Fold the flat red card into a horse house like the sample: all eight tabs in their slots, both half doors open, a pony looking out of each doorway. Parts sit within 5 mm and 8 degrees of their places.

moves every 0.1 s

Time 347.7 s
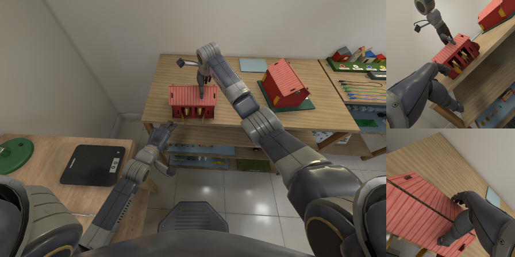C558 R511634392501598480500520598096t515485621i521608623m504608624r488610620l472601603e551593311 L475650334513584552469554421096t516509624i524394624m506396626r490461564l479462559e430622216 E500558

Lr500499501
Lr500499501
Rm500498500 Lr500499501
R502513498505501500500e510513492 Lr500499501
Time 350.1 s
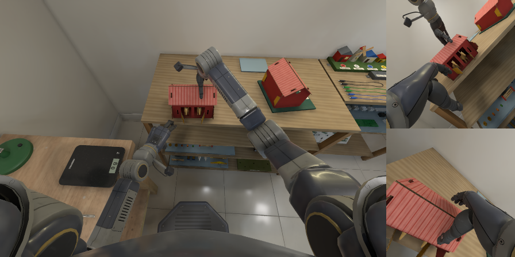C558 R510625387501600500501500600096t515489623i521603624m504605625r488605621l472602603e557601304 L474649334512585552461552424081t515500625i524406626m507402626r490460566l479461560e439623212 E500558

R481486494506500500500t500503501i500498501m500495500r500494501l500499501 L497489508501514511500t500490500i500510500m500511500
R466494497i500499501m500496500l500501500 L496489509502515511500t500491499i500509499m500511499
R459500499501500500500t500502501l501500500 L496489509502515511500t500488500i500510500m500512500
R459503499t500504501i500497501l500498501 L496489509502515512500t500488500i500511500m500512500
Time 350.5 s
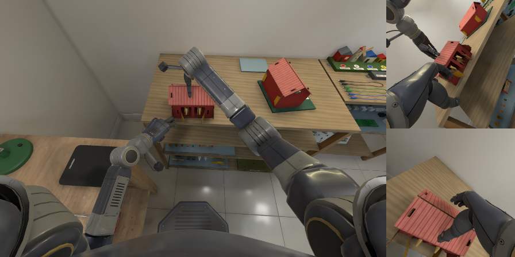C558 R495623386501600504501496600095t515491624i521601625m504601625r488601622l472602603e551599306 L472644339509585551437545437054t515487625i524419626m507416625r490460566l479461560e437626221 E500558

R470507499t500503501l500498501 L497489508501515512500t500489500i500512500m500512500
R483512499 L497489508501515512500t500491500i500513500m500512500
R493514499 L497489508501515512500t500491500i500513500m500512500
R499514499 L497489508501515511500t500490500i500506500m500512500
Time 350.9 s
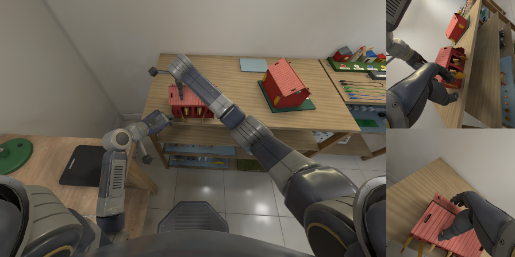C558 R488628386501600504501496600092t515493625i521600626m504600625r488601622l472600604e544598306 L471639343506586551417533455026t515475625i524435626m507432625r490460566l479461560e445630234 E500558

R501512499 L496490508501515511500t500496500i500505500m500505500
R501511499 L496490508501515512500t500496500m500505500
R501510499 L497490509501515512500t500496499i499504499m500502499
R501512498 L498491509501515512500t501484495i498509497m499508497r500500498l500499498
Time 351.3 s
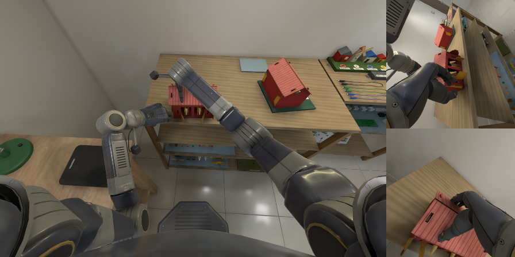C558 R488632387500600505501495600095t515491624i521601625m504601625r488601622l472600604e544599305 L469635347503585552405518476014t515468624i524440625m506438625r490460566l479461559e456630250 E500558

R501512498 L504497512501514511500t500498500i500500499m500501500r500500501l500499500
Rt500504501i501499500 L510504515501512509500i501497501r500500501l500500501
R502511498t501505501i501498500m500499501 L516513515500507506500
Rt501506501e503501500 L520518513
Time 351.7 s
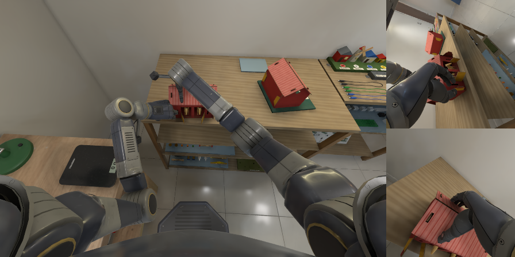C558 R488632387500600505501495600096t514489623i521602625m504602625r488601622l472600604e544599305 L474638354500585553401506491013t515467624i524438625m507439625r490460566l479461560e460628261 E500558

Rt501507501m500498501 L514513507
Rt501508502i501497501 L505504502501500500500
Rt501509502m500497501
L500500499
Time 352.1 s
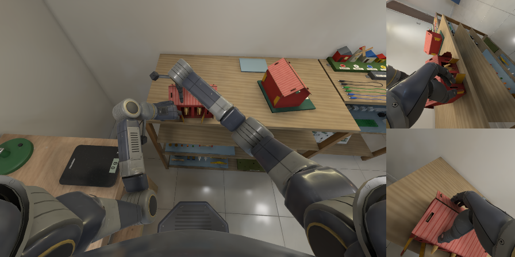C558 R488632387500600505501495600096t515490623i521602625m504602625r488601622l472600604e545599306 L476640355500584554401506491014t515467624i524438626m507439625r490460566l479461560e461628261 E500558

Rt501510502i500496501m500496501 L499501500
L499506504
Rt501511503i500495501 L498512509
Rt501512503m500495501 L498513510
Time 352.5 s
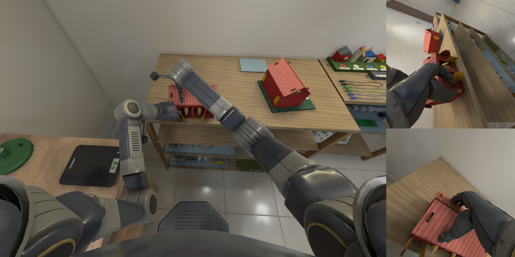C558 R488632387500600505501495600096t515490623i521602625m504602625r488601622l472600604e545599306 L476644357500585553401506491014t515467624i524438626m507439625r490460566l479461560e461628261 E500558

L499513509
Rt502513503i501495502m500495501 L500512508
Rt502514503 L501511507
Ri501494502m500494501 L500507504
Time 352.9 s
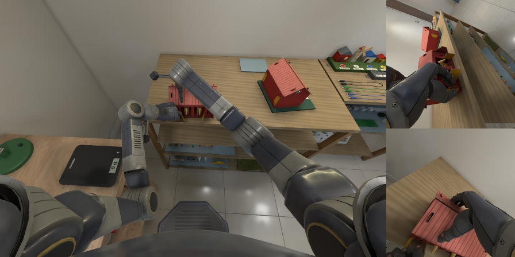C558 R488632387500600505501495600096t515490624i521602625m504602625r488601622l472600604e544599306 L476649361500585553401506491014t515467624i524438626m507439625r490460566l479461560e461627263 E500558

Rt502515503
L500501500
Rt502516503i500493501m500494501
Rm500493501 Lt500496500i500504500m500503500
Rt502517503 Lt500495500i500506500m500505500
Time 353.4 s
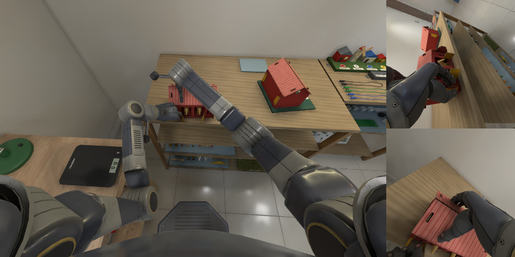C558 R488632387500600505501495600096t515490624i521601625m504602625r488601622l472600604e545599306 L475649361500584553401506491012t515466625i524439626m507439625r490460566l479461560e461627263 E500558

Lt500495500i500506500m500505500
Rt502518503 Lt500495500i499506500m500505500
Ri501492502 Lt500495500i499506500m500505500
Rt502519504m500492502 Lt499500500m500505500
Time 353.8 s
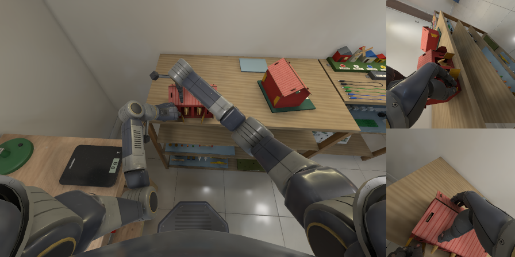C558 R488632387500600505501495600096t515491624i521601625m504602625r488601622l472600604e545599306 L475649361500584554401506491001t515461625i524446626m507445626r490460566l479461560e461627263 E500558

Rm500492501 Lt501490496i499505497m499504497r500500499l500500499
Rt502520503i500492502 Lt502479491i498509495m499508494r500500497l501500497
Rt501514503i500493502m500495501r500499500l500503498 L500500501500499499500t504470486i497511494m499512493
Rt501512502i500494501m500497500r500495500l500497502 L501499500500495496500t504473487m499512493r500500497l501499497
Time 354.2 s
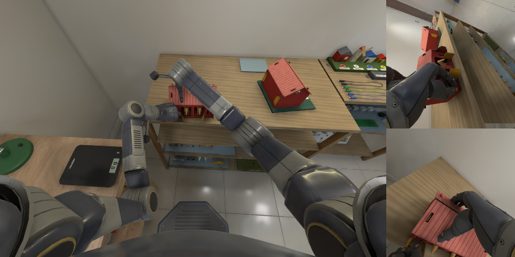C558 R488632387500600505501495600096t515491624i521601625m504601625r488600622l472601604e544599306 L476649361501585553401507490000t515459624i524448625m507446625r490460564l479461557e461627263 E500558

Rt500510502i500495501m500498500l500495502 L502499500500489493500t503476489m498511494r500500497l501500497
Rr499500500 L502499500500487492500t502482492i498509496m498509495r500500497l500500498
L502499500500486492500t502482493r500500497l500500498
Rt501510503m500498501 L502499500500486491500t503481492i498510496m499510495r500500497l500500498
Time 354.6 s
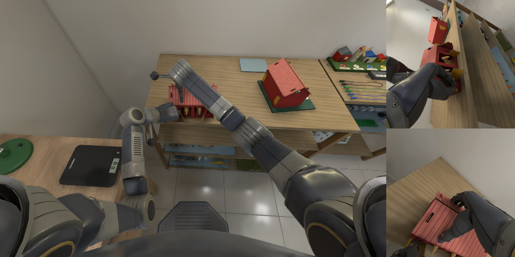C558 R488632387500600505501495600096t514490623i521601625m504602625r487599622l472596606e545599306 L476649361500585553406518472000t515459624i523448625m506445625r490460560l479461554e459629257 E500558

Rr501500500 L502499500500486491500t503482493i498508497m499510495l500499498
L502499500500486492500t504479491i498509496m499512494r500499498l500499498
L503499500501487492500t505476489m499513493
L503499500501487491500t505474487i497509496m499515492l500499499
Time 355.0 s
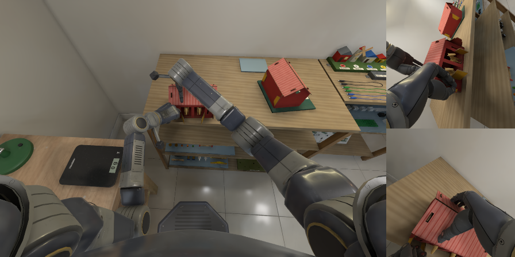C558 R488632387500600505501495600096t515490624i521601625m504602625r488600622l472596606e544599306 L477649361500585553416529454000t514458624i523453623m505445625r491459557l479460552e456630250 E500558

L502499500500486491500t505475488i498505498r499499499l500499499
L501499500500486492500t505478490i498507497
L501499500500487492500t505480491i498508496m502515491r500499499
L501499500500491495500
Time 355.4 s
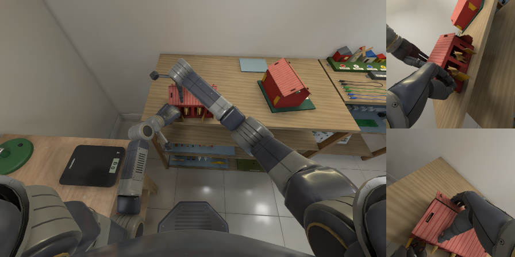C558 R488632387500600505501495600096t515490624i521601625m504602625r488600622l472596606e544599306 L479649360501585553432539438000t512456623i522453623m502445625r490459556l478459551e452631244 E500558

hold
L498499500501499500500t509479490r499498499
hold
Rr499500500
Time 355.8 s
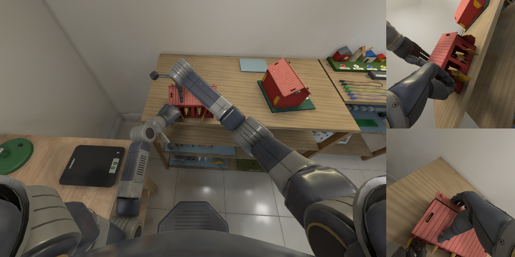C558 R488632387500600505501495600096t515490624i521601625m504602625r487600622l472596606e544599306 L479649360501585553435540436000t511456623i521454623m501445625r490457556l478458551e451631243 E500558

hold
Lt507477489
Rr500499500
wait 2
Lt504487495i500504498m504510494
Lt500499500i500501500m500501500
Lt500501500i500499500m499499500
